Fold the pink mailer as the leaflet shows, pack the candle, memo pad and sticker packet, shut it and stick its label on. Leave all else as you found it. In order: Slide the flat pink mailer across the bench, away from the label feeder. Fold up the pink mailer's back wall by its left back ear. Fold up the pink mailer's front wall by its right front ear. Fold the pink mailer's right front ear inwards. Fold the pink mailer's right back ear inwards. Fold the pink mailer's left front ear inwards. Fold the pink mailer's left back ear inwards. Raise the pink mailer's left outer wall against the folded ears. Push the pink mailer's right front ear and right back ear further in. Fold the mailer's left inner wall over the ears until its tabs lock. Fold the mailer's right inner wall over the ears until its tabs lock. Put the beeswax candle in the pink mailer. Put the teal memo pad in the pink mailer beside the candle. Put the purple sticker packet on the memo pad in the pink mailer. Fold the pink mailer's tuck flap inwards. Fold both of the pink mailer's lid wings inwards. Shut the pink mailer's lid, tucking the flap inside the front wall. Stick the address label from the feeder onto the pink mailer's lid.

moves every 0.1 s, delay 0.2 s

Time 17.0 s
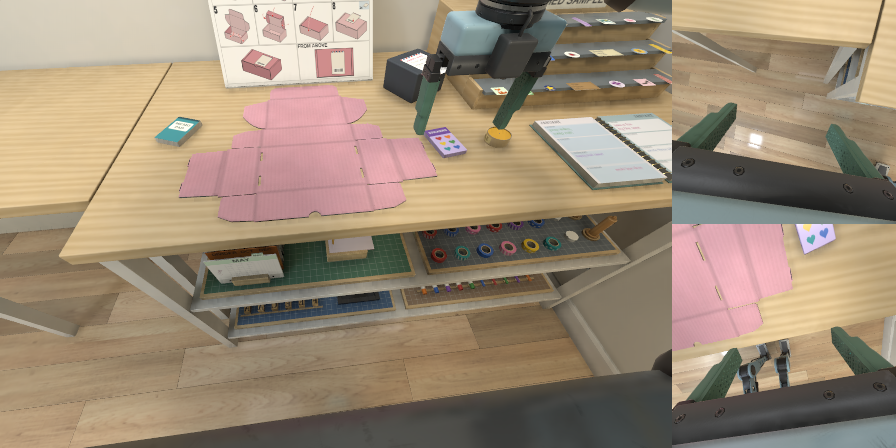C554 R548560333499600500600501508110e608516286 L362554291468590531595532505110e367502198

L505495532516514511500e497505501
L511493534517516510500e496507501
L517490535517519509500e495509502
L522488536518522509500e493513502
L527485536519525509500e491518502
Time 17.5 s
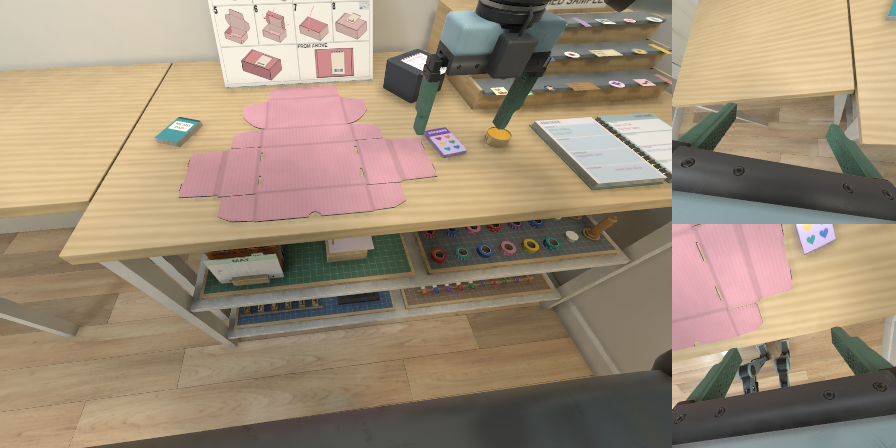C554 R548560333499600500600501508110e608516286 L365551308465569564587550494110e366504199

L530482534520527510500e489523503
L531480530521528511500e488528503
L530479526521528512500
L526479523522527514500
L522479520525525518500
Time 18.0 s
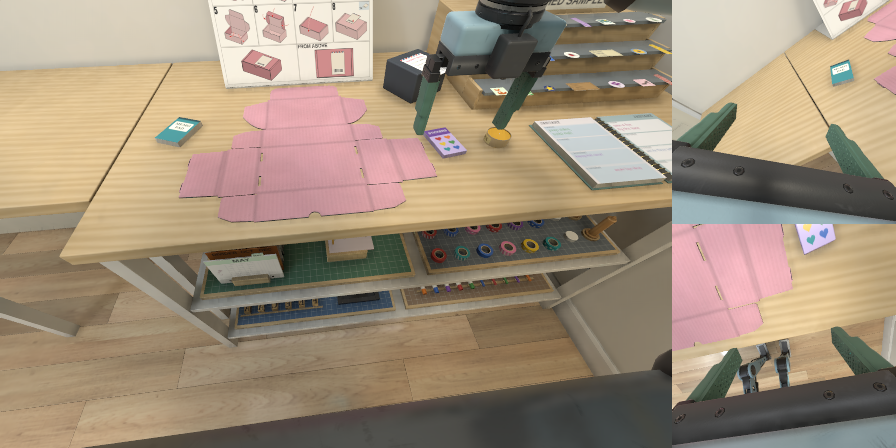C554 R548560333499600500600501508110e608516286 L381541326495535594568570477110e361515201

L518482516527523522500
L516487515527520526500
L517493515528517529500
L520501515528515532500e500547528
L526508517528513534500e504540534
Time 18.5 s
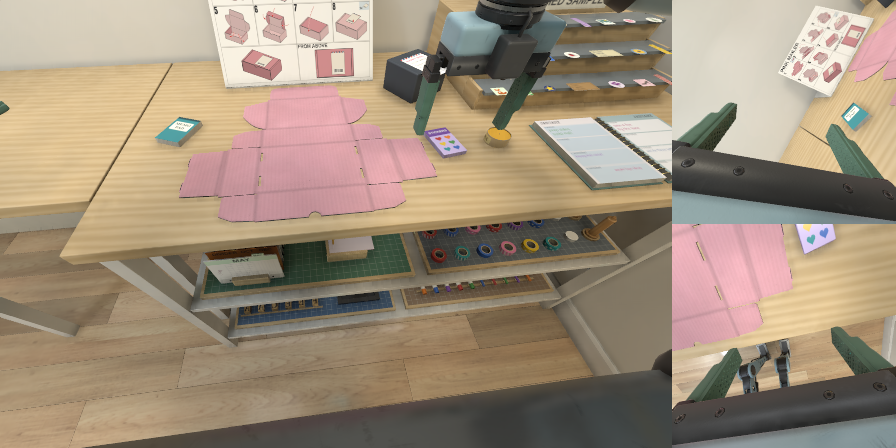C554 R548560333499600500600501508110e608516286 L393532335533494594525597497110e356538207

L535510518528512535500e507534538
L543517518528512536500e511531542
L550521518529513536500e514525545
L556524516529514536500e517519547
L561525514530515536500e520513547
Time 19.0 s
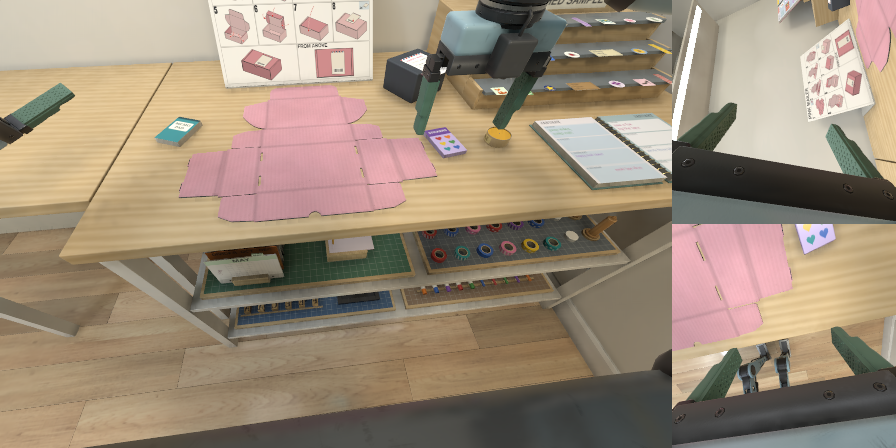C554 R548560333499600500600501508110e608516286 L411538344565479573469580551110e359560226

L564527511530517536500e522505548
L564529507530519536500e524499547
L561530505530520535500e526494545
L556531502529521534500e527489543
L550531500528523533500e528486539
